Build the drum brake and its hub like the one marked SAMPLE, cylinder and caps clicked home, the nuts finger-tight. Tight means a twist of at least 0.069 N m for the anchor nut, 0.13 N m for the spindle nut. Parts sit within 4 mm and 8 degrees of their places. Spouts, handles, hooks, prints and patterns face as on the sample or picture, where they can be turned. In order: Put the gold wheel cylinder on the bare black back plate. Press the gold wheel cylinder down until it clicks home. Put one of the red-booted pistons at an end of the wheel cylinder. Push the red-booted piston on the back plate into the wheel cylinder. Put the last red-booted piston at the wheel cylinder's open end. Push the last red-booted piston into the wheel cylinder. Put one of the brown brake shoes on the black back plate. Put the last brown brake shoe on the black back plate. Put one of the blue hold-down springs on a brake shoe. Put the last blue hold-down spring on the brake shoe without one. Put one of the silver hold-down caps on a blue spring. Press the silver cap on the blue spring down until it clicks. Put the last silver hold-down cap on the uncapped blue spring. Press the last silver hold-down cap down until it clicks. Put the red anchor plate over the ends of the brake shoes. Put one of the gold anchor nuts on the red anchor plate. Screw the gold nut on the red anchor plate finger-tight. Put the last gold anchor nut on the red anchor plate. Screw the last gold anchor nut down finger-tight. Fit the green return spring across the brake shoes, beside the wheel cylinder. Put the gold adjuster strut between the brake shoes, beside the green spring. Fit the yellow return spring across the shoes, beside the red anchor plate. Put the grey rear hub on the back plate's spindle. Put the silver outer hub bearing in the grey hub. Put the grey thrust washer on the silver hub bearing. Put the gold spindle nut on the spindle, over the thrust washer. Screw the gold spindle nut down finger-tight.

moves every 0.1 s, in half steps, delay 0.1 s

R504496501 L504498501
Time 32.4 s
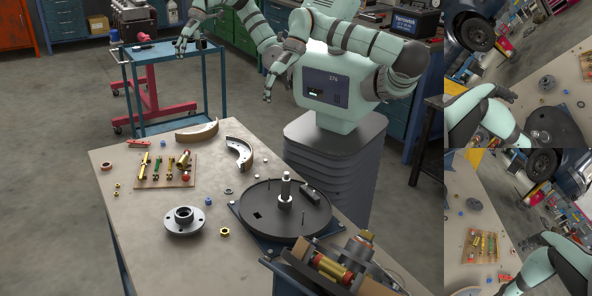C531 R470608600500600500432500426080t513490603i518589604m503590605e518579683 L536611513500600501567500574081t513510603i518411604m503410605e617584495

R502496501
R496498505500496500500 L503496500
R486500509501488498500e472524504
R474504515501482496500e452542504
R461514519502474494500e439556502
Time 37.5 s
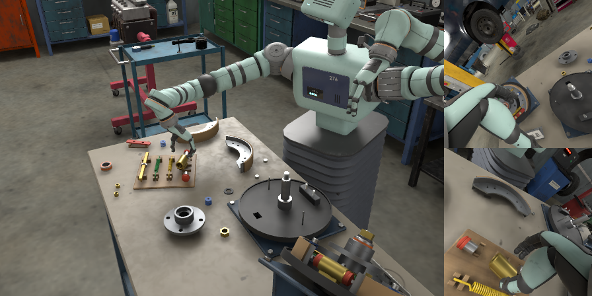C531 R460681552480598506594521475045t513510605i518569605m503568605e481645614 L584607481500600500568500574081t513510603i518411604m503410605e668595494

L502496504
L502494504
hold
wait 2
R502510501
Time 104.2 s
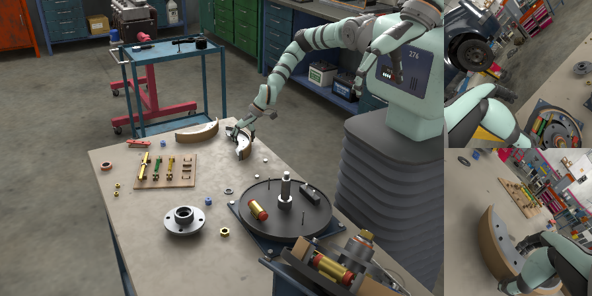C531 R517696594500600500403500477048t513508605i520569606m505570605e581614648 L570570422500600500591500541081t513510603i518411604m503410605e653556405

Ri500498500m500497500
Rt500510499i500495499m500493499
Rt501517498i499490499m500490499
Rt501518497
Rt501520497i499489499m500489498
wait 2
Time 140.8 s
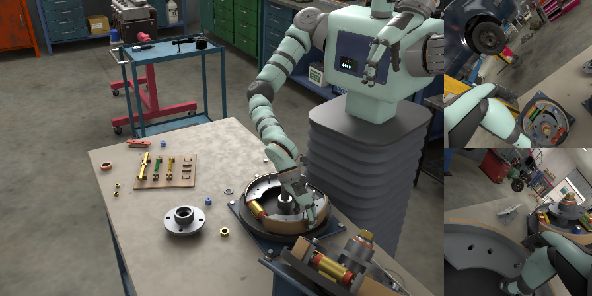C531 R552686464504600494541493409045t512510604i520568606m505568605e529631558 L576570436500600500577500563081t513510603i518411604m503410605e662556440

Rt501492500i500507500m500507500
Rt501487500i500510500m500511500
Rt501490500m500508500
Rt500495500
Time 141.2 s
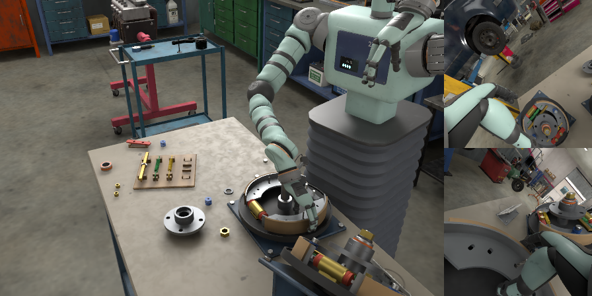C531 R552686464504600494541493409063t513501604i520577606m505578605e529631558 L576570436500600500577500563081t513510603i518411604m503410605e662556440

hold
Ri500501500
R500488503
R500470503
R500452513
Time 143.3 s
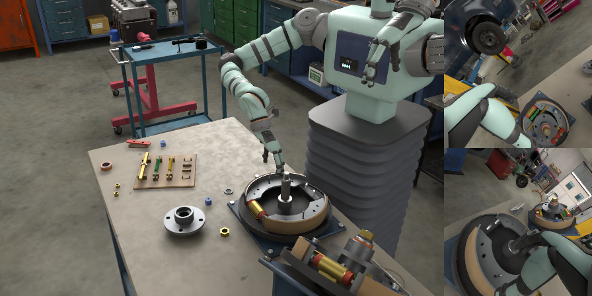C531 R533669507500600500541500409068t512498604i520580606m505580605e506620598 L576570436500600500577500563081t513510603i518411604m503410605e662556440

R502514501
hold
hold
hold
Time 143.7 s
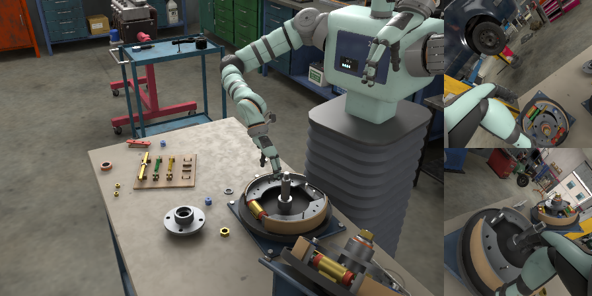C531 R532674507499600500541500409068t512498604i520580606m505580605e507622599 L576570436500600500577500563081t513510603i518411604m503410605e662556440

hold
R500512503
R500526503
R499534502
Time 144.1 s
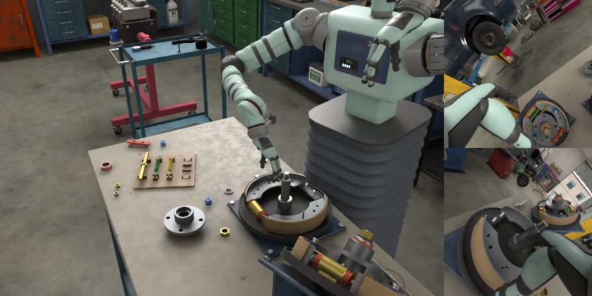C531 R532676507500600500541500409068t512498604i520580606m505580605e507623599 L576570436500600500577500563081t513510603i518411604m503410605e662556440

R499536502
R500532503
R503524502
R502512501
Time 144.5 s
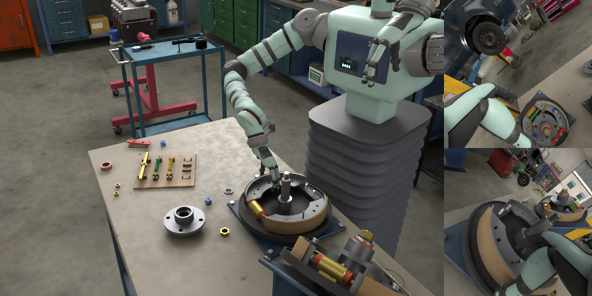C531 R532684507500600500541501409068t512498604i520580606m505580605e509627599 L576570436500600500577500563081t513510603i518411604m503410605e662556440

hold
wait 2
Rt500506500i500496500m500495500
hold
Rt500506500i500496500m500495500
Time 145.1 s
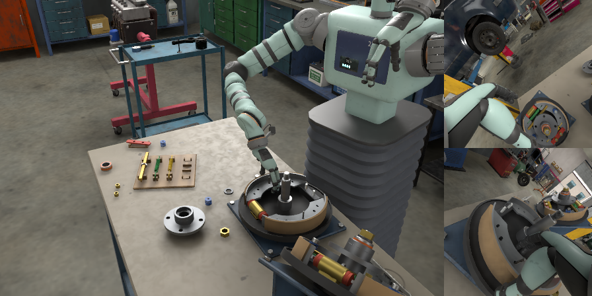C531 R532685507499600500541500409063t512501604i520578606m505577605e510628599 L576570436500600500577500563081t513510603i518411604m503410605e662556440

Rt500505500i500496500m500495500
Rt500505500i500496500m500495500
Rt500505500i500496500m500495500
Rt500505500i500496500m500495500
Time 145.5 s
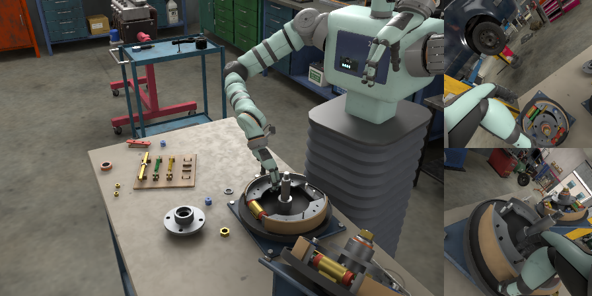C531 R532685507499600500541500409052t513507604i520573606m505571605e510628598 L576570436500600500577500563081t513510603i518411604m503410605e662556440

Rt500505500i500496500m501500500
Rt500499500i500496500
Rt500501500i500500499m500499500
Rt501508500i500497500m500495500
Rt501516498i499494500m500492499
Rt501520497i499491500m500490498
hold
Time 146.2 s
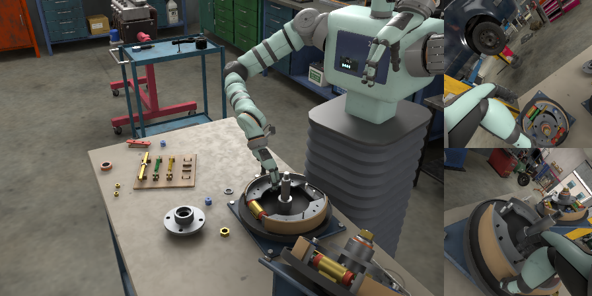C531 R532685507499600500541501409045t513511604i520569606m506569605e510628598 L576570436500600500577500563081t513510603i518411604m503410605e662556440

Rt501520497i500489499m499489498
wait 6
R502494501
hold
hold
hold
R500494503498498499500
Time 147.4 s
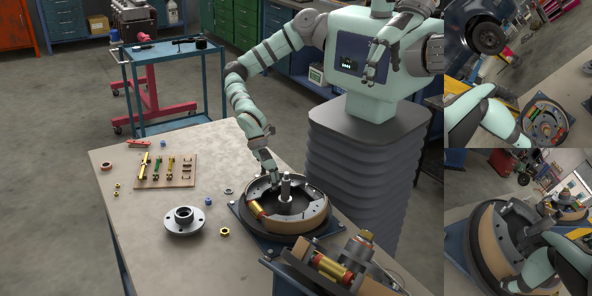C531 R532685507499600501541501409044t512511605i520568606m505568605e510628598 L576570436500600500577500563081t513510603i518411604m503410605e662556440

R499494502500496500500
R499494502502498501500
R502496501503500502500
R502496501503500502500
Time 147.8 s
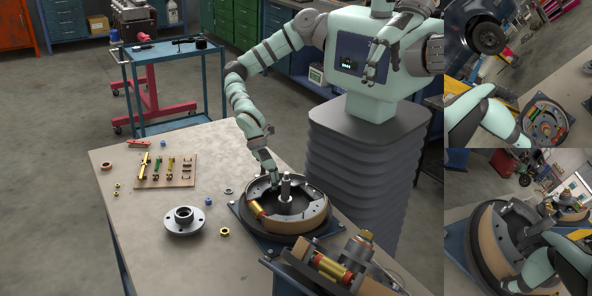C531 R531685507499600501542501409044t512512605i520568606m505568605e510627598 L576570436500600500577500563081t513510603i518411604m503410605e662556440

R502496501503500502500
R503498502505500504500
R503498502505500504500
hold
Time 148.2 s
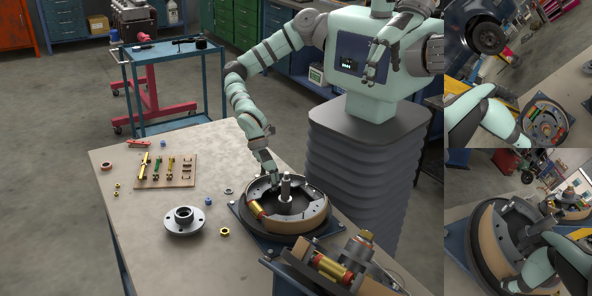C531 R531685507497600505542505409043t512512605i520568606m505568605e509627596 L576570436500600500577500563081t513510603i518411604m503410605e662556440

hold
R499496504
hold
hold
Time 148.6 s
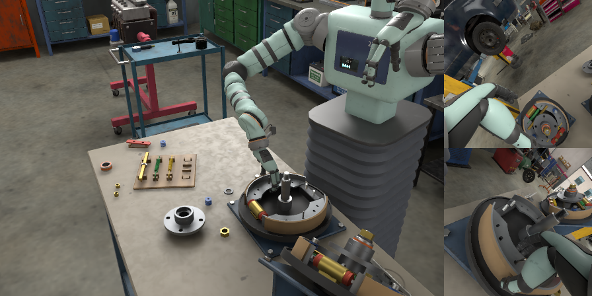C531 R531685507496600506542507409043t512512605i520568606m505568605e509627596 L576570436500600500577500563081t513510603i518411604m503410605e662556440

Rt503520496
hold
hold
Rt501510499i499495500m500495499
Rt499500500i500499500m500499500
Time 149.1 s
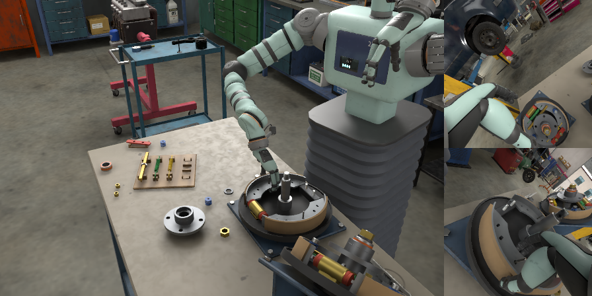C531 R531685507496600506542507409043t513512605i520568606m505568605e509627596 L576570436500600500577500563081t513510603i518411604m503410605e662556440

Rt499499500i500501500m500501500
Rt499499500i500501500m500501500
Rt500499500i500502500m500502500
Rt500498500i500503500m500503500
Rt500491500i500508500m500509500
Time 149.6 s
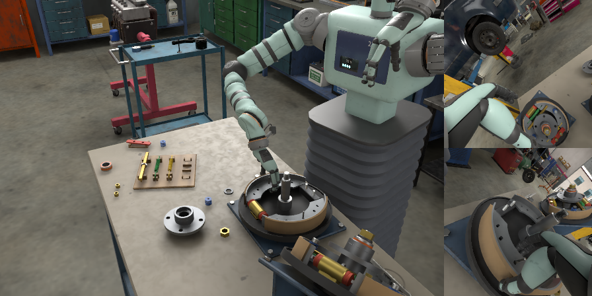C531 R531685507496600506542507409049t512509605i520571606m506571606e509627596 L576570436500600500577500563081t513510603i518411604m503410605e662556440

Rt500491500i500508500
hold
hold
R500488503
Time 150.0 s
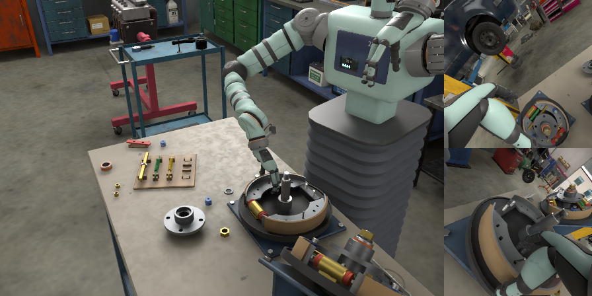C531 R531685507496600506542507409066t512501605i520579606m506579606e509627596 L576570436500600500577500563081t513510603i518411604m503410605e662556440

R500472503
R502462501
R502460501
R500470503
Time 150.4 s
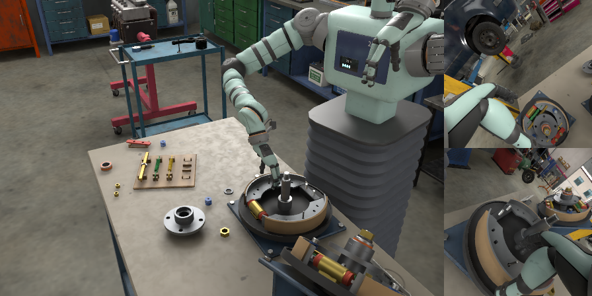C531 R531679507496600505542506409067t512500605i520579606m506579606e508624596 L576570436500600500577500563081t513510603i518411604m503410605e662556440

R500484503
R502494501
hold
hold
hold
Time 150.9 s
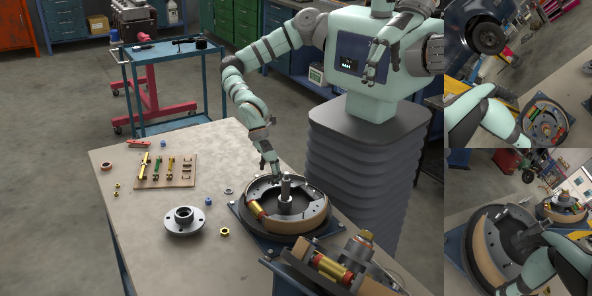C531 R531677507496600506542507409067t512500605i520579606m506579606e507622596 L576570436500600500577500563081t513510603i518411604m503410605e662556440

hold
R500500503
hold
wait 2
R493488502500508500500t500504500i500496500m500495500
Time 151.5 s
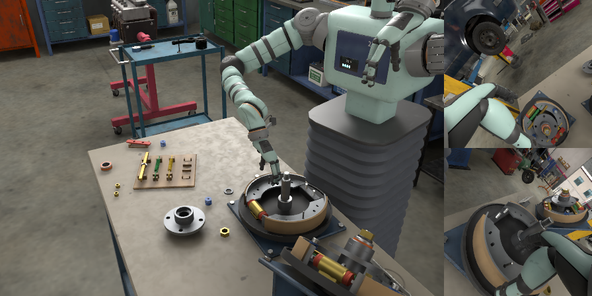C531 R531677507496600506542507409067t512500605i520579606m506579606e507622596 L576570436500600500577500563081t513510603i518411604m503410605e662556440

R482480501500514500500t500510500i500491500m500490500
R467482500498522499500t500511500i500490500m500489500
R456486499498530499500t500510500i500490500m500489500
R451492499497536500500t500503500i500497500m500495500
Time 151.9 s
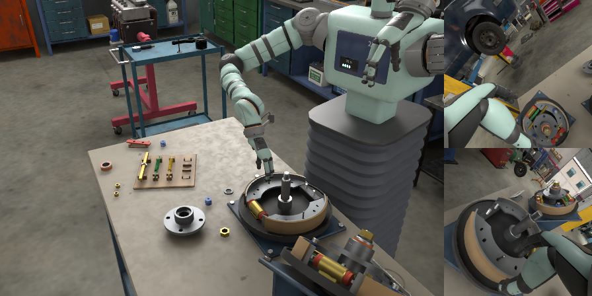C531 R526674507498600506529506405047t513509605i520570606m506569606e506621597 L576570436500600500577500563081t513510603i518411604m503410605e662556440

R448496499497538500500t500503500i500495500m500496500
R448498499497538500500t500503500
R448500499497538500500t500500499i500499499m500498499
R448504499497538500500t501507499i500496499m500496499
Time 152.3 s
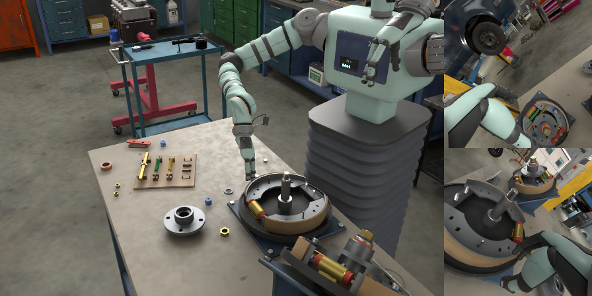C531 R514674506500600504501504400038t513513605i520564606m506564606e506620600 L576570436500600500577500563081t513510603i518411604m503410605e662556440

R447504498497538500500t500501500i500499500m500500499
R447504498497538500500m500501500
R448506499497536500500i500501500
R448508499499538502500
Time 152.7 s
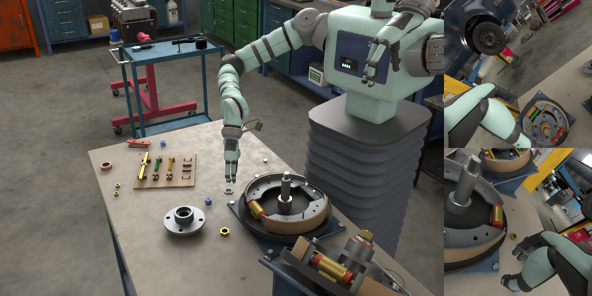C531 R502676505501600502472503404035t513515605i520563605m506563605e507622600 L576570436500600500577500563081t513510603i518411604m503410605e662556440

R448510499498538503500
R448514499498538503500
R450516500499536502500
R456526499499534502500
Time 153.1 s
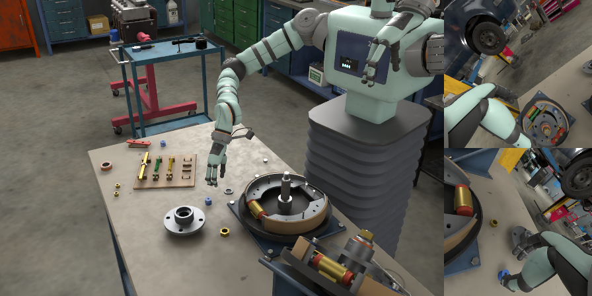C531 R491679505501600501446501416036t513515605i520564605m506563605e508625598 L576570436500600500577500563081t513510603i518411604m503410605e662556440

R461536499498530503500
R478540499498516503500
R494534501499504502500
R500518503
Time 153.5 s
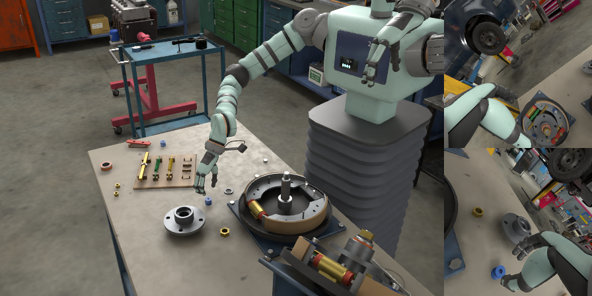C531 R484687504500600500433500426036t513515605i520564605m506563605e511629594 L576570436500600500577500563081t513510603i518411604m503410605e662556440

hold
hold
hold
R500508503
R500520503
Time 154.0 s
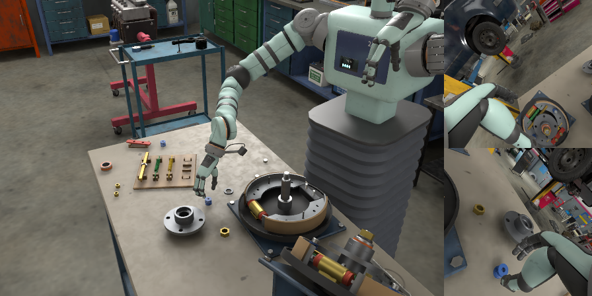C531 R484689504500600500433500426036t513515605i520564605m506563605e512630594 L576570436500600500577500563081t513510603i518411604m503410605e662556440

R502526504
R502526504
R502522501
R502518501
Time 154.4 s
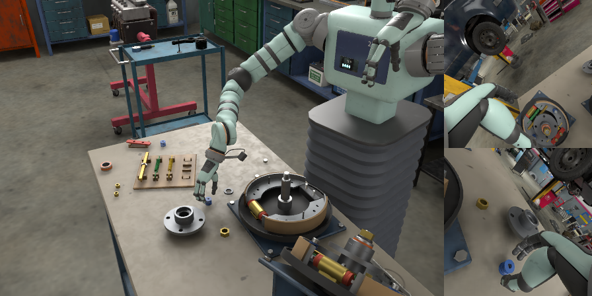C531 R484694504500600500433500426036t513515605i520564605m506563605e513633593 L576570436500600500577500563081t513510603i518411604m503410605e662556440

R502508501
hold
hold
Rt500504500i500498500m500498500
Rt500506500i500495500m500495500
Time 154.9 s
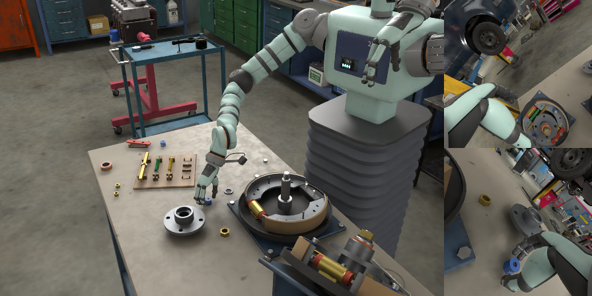C531 R484697504500600500433500426036t513515605i520564605m506563605e514634592 L576570436500600500577500563081t513510603i518411604m503410605e662556440

hold
Rt500505500i500496500m500495500
Rt500505500i500496500m500495500
Rt500505500i500496500m500495500
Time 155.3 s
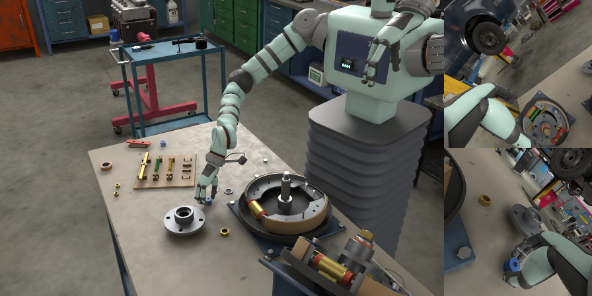C531 R484697504500600500433500426024t513521605i520558605m506558605e514634592 L576570436500600500577500563081t513510603i518411604m503410605e662556440

Rt500504500i500496500m500495500
Rt500505500i500496500m500495500
Rt500500499i500495500m500501500
Rt500500499i500495500
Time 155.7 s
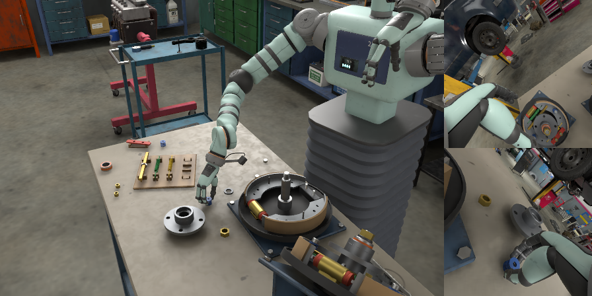C531 R484697504500600500433500426017t513524605i520554605m506554606e514634592 L576570436500600500577500563081t513510603i518411604m503410605e662556440

Rt500506499i500499500m500497499
Rt501511498i499499499m500494499
Rt501510498m500495499
Ri499497499
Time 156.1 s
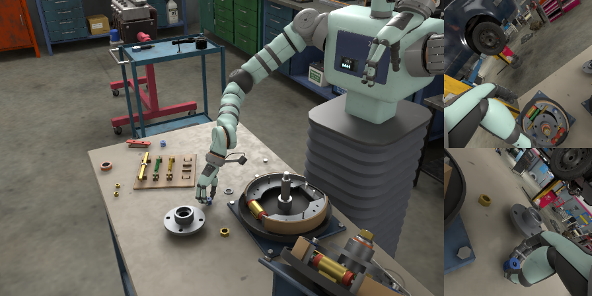C531 R484697504500600500433500426015t513525605i520553605m506554606e514634592 L576570436500600500577500563081t513510603i518411604m503410605e662556440

Rt501509498m499495498
hold
hold
R500480503i499496499
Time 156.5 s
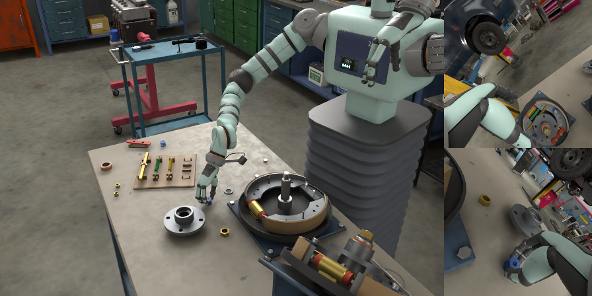C531 R484697504500600500433500426015t513526605i520553605m505553606e514634592 L576570436500600500577500563081t513510603i518411604m503410605e662556440

R504460501m500495498
R519438492500502500500t500509497
R537424480500506500500
R557426467500510500500t500510497i500495498m500494498
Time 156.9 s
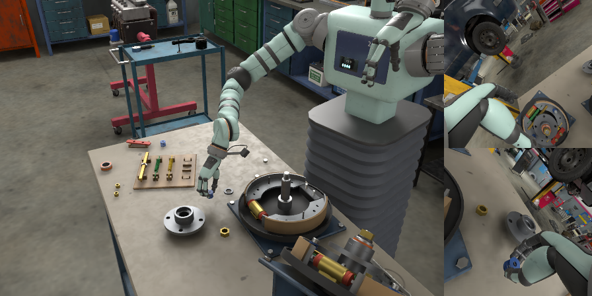C531 R486687503500600500432500427015t513526605i520553605m505553606e513632593 L576570436500600500577500563081t513510603i518411604m503410605e662556440

R573436459500512500500t501511497
R581444455500514500500e512502447
R583450452501514498500e517502438
R587456450501514498500i499495499e527506430
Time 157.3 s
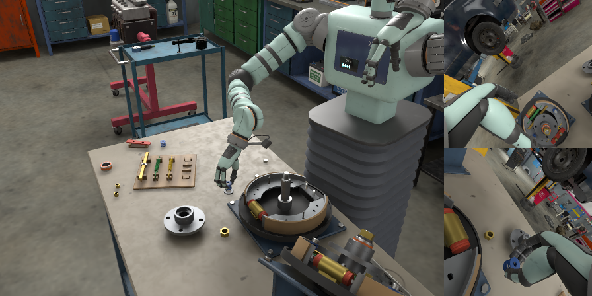C531 R502674494500600500425500434014t513526604i520553605m505553606e514632586 L576570436500600500577500563081t513510603i518411604m503410605e662556440

R587460450500514500500
R587464450500516500500
R589468451500516500500
R590472450500514500500
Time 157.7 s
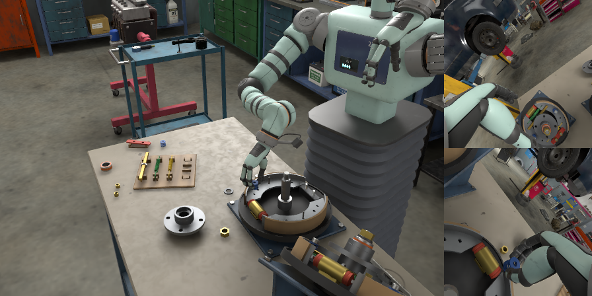C531 R521666482501600500418500443014t513526604i520553605m505553606e522633570 L576570436500600500577500563081t513510603i518411604m503410605e662556440

R591476448500514500500e563496422
R593486449500516500500e568492426
R589496451499514502500e564482431
R574518461497512500500e545470443
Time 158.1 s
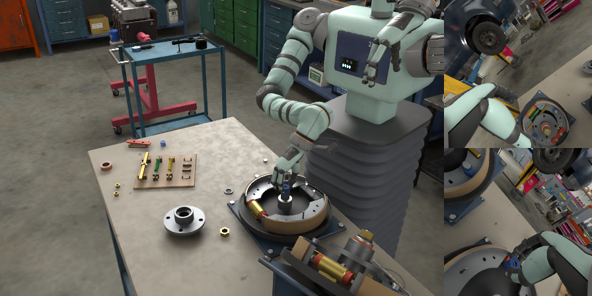C531 R542663470500600500412500453014t513526604i520553605m505553606e536633553 L576570436500600500577500563081t513510603i518411604m503410605e661556440

R557540470498510499500e528466459
R530542487e511474476
R507534500e496484489
R498518503e494490495
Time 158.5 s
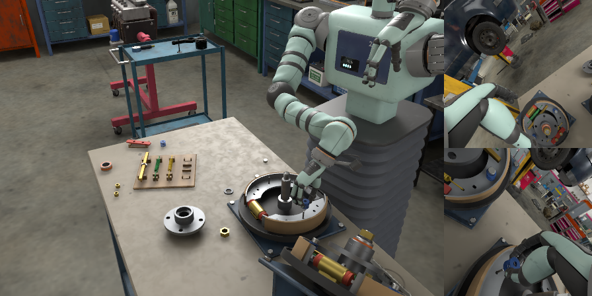C531 R552671465500600500409500458014t513526604i520553605m505553606e543627544 L576570436500600500577500563081t513510603i518411604m503410605e661556440

R498502503
Rm500493497
hold
hold
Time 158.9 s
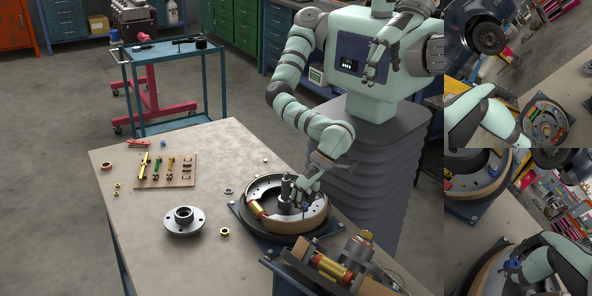C531 R551673465500600499409500458014t513526605i520553605m505553605e542626544 L576570436500600500577500563081t513510603i518411604m503410605e661556440

R499500504
R499502504e496490495
R499504504e495486494
R500506503e498488493
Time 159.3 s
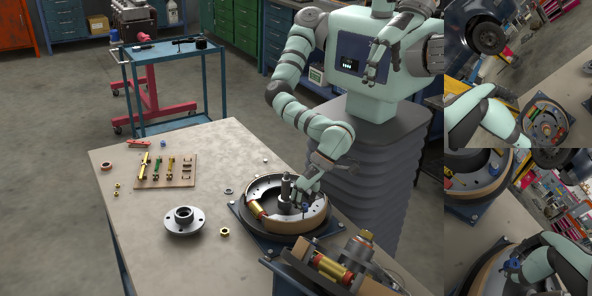C531 R551674465500600499409500458014t513526605i520553605m505553605e542626544 L576570436500600500577500563081t513510603i518411604m503410605e661556440

R500506503e498490493
R500506503e498490493
R500506503e499490494
R500506503e500490493
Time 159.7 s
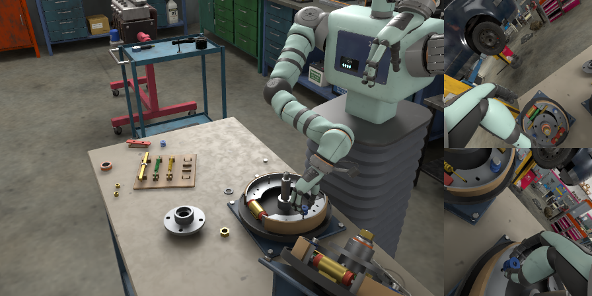C531 R551676465500600500409500458014t513526605i520553605m505553605e541623543 L576570436500600500577500563081t513510603i518411604m503410605e661556440

R500506503e500490493
R499506504e499490492
R499504504e499490492
R500506503e502492494
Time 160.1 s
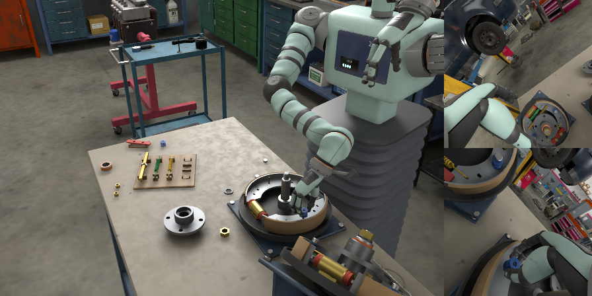C531 R551678465500600500409500458014t513526605i520553605m505553605e540621542 L576570436500600500577500563081t513510603i518411604m503410605e661556440

R500506503e503492492
R500506503e503490492
R500506503e502490491
R500504503e503492492
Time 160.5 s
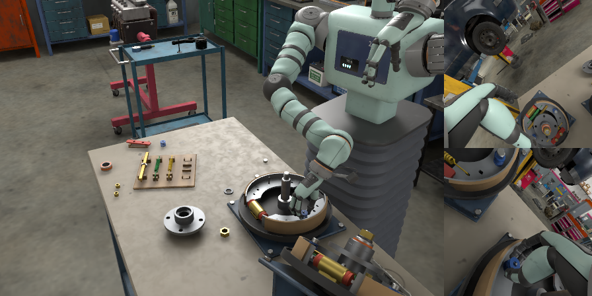C531 R551680465500600499409500458014t513526605i520553605m505553605e540619541 L576570436500600500577500563081t513510603i518411604m503410605e661556440

R499502504e502496494
hold
hold
R500498503
R500498503499500502500t500508498i499496499m500495498
